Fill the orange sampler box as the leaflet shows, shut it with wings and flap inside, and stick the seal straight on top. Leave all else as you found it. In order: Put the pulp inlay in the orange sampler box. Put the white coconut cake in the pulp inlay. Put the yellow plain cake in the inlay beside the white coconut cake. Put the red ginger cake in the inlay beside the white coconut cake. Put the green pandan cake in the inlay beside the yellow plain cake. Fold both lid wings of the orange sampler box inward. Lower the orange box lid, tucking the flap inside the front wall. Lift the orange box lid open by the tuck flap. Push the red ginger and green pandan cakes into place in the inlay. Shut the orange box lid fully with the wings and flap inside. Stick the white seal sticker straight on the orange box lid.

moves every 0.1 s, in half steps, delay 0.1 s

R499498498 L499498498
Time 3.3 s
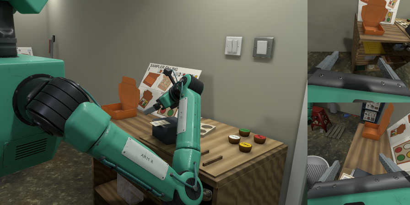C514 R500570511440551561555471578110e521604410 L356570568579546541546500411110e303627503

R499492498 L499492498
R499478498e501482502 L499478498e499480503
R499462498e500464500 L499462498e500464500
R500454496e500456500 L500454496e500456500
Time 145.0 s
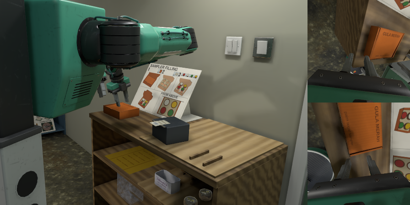C514 R465584569516596524572472563034e532502509 L430585616530589466560455434031e353549564

R596490461501492517500 L549488405485482490500
R599496461500492518500 L552490402485482490500e495548466
R599498461502492520500 L551490404485482490500e500550463
R596500461503492518500 L551490407485484490500
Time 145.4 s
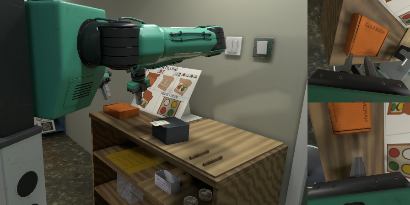C514 R487582561501597526571481568000e554502489 L440584596541583462564444447031e349559558

R596502461503492518500 L549492405485484490500
R595500463501492517500 L549490405486482488500
R596498461500492518500e542510402 L549490405486482488500
R596498461501492517500e534506408 L549490405485482490500
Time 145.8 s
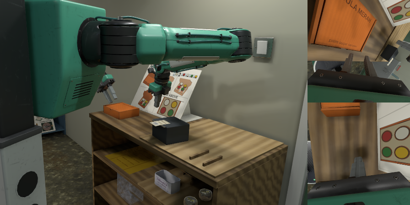C514 R510583551484595527569491572000e570505459 L453581573554574460565433464031e348572547

R592496463501492517500 L549492405485482490500
R585494465501492517500 L548492407485484490500
R567494473502494513500 L547490408485484490500e519542453
R548496481502496507500 L548490407485482490500e521546447
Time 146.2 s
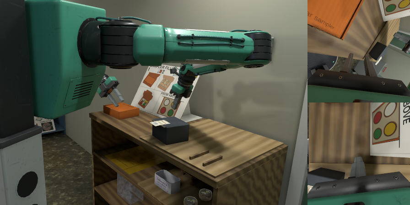C514 R528582544471592527566498575000e574507445 L462580555563566460564426479031e349579541

R522496490500498503500 L548490407486482488500
L548490407486482488500
L547490408485482490500
L547490408487484491500
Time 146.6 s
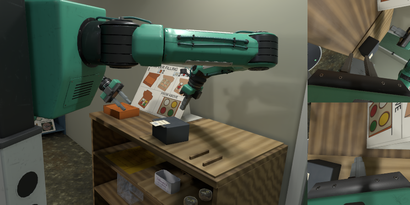C514 R535582542467590527564500577000e575508440 L474577532574555463559419498031e355591526

L548490407488484490500
L547490406486482488500
L544490411485482490500
L540490419487484491500e535532416
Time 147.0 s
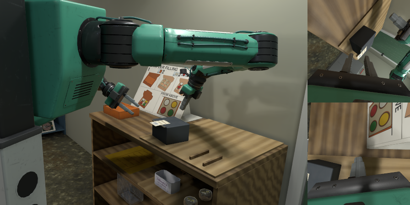C514 R535582542467591527564500577000e575507440 L485575512583546468552416514031e362598511

L532492435491488492500
L521496454494492495500
L508498478497496497500
L501498493
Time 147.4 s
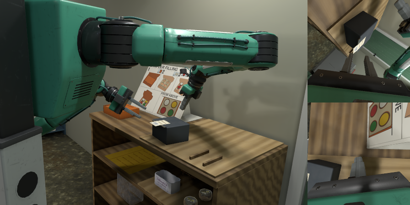C514 R535582542467591527564500577000e575507440 L492574500587540472547415524031e366602499

hold
hold
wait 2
R496496499 L494498498
L493498496
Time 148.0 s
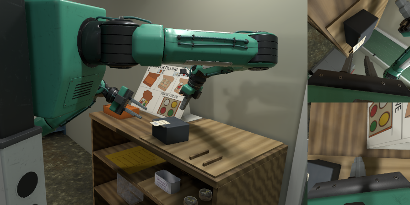C514 R535582542467591527564500577000e575507440 L492574500587540472546415524031e366602499

R496496499
hold
hold
L509512492500498500500
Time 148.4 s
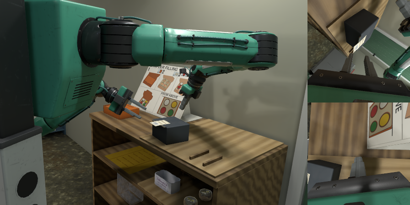C514 R535581542467591527564500577000e575507440 L491574499587540472546415524031e366602499

L523526485501496498500
L530528483501496498500
L530522486
L529520488500498500500
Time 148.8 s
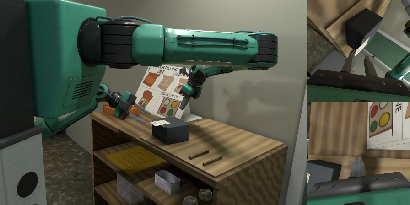C514 R535581542467591527564500577000e575507440 L496579497588539474545415525031e368603495

L528516489
L528512489
L525510492500500500497
L515502495
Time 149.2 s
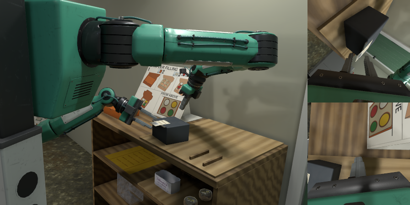C514 R535581542467591527564500577000e575507440 L504583495588539474545415526028e373603492

L503494497500500500497
L496488499
L496488499500500500497
hold
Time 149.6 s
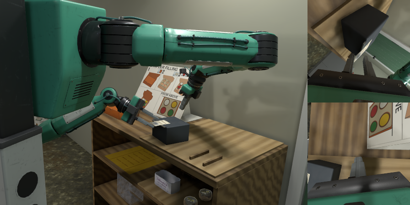C514 R535581542467591527564500577000e575507440 L504582494588540474546415526022e374603492

L498496499500500500497
hold
L500498500501500498497
hold
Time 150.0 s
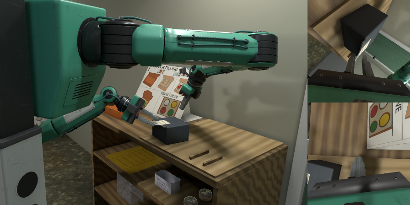C514 R535581542467591527564500577000e575507440 L505581494588539475545415525016e375603492

L496498499500500500497
hold
L498498499500500500497
hold
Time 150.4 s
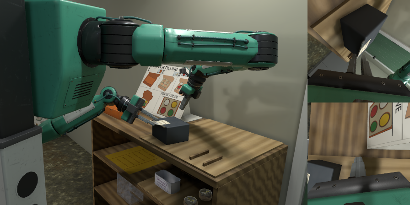C514 R535581542467591527564500577000e575507440 L504581494588540475546415525010e375603492

L498498499500500500497
hold
L498498499498500499497
hold
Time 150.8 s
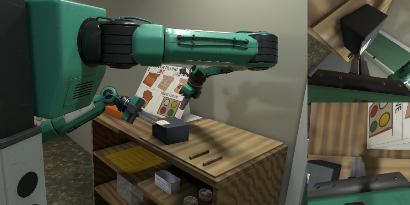C514 R535581542467591527564500577000e575507440 L504581494588540474546415526000e375603492

hold
hold
hold
hold
L498474499
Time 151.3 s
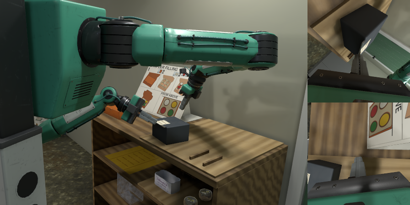C514 R535581542467591527564500577000e575507440 L504581494588539474545415526000e375603492

L497448500
L492428509501500498500
L485422524503498497500
L473444553504496493500e496490544
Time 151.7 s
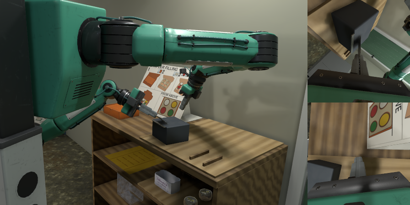C514 R535581542467591527564500577000e575507440 L504572495589539475545414526000e379602494

L459474578505496491500e466494549
L452490590505496491500
R493498502 L452494593506494490500
R478498513 L452498593505494491500
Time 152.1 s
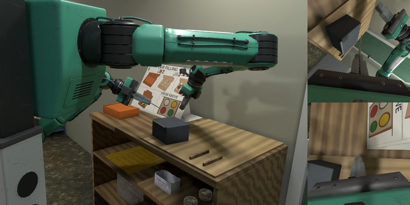C514 R534581542467591527564500577000e575507440 L495564513592534479539411524000e370600505

R458498527 L453504592504494493500
R438498545 L452508593502494494500
R425498554e482498577 L453512592501494496500
R417496558e477496583 L452514590498496499500
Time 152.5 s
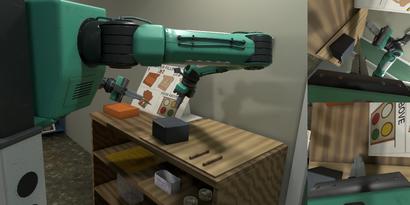C514 R524581550467591527564500577000e572508452 L486566534594530484533409523000e359598512

R415496559e471496586 L453516589498496499500
R415496559 L453518589499494502500
R415496559 L453520589497494503500
R417498560 L453522586497494503500
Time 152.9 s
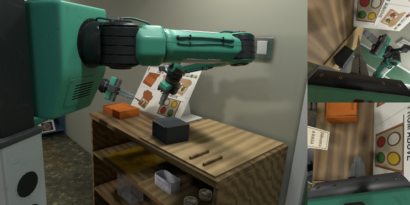C514 R509581562468591527564500577000e567507467 L477569551594530487532409525000e353596517

R417498560 L453524586498494506500
R415496559e447502581 L453522589496494507500
R415496559e441498581 L453524589496496507500
R421498556 L455524583496496507500e488476532
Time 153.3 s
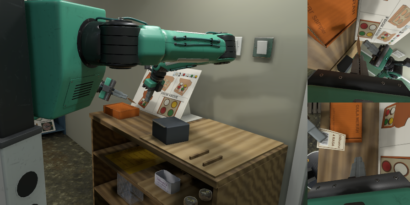C514 R488581577468591527564500577000e554507489 L466575574593534490535411529000e347591526

R426498553 L458522577495494509500e492472528
R442496540502500501500e453514549 L466514558496496507500e498482514
R459500526 L477514539496496505500e500490518
R481496513 L490504521
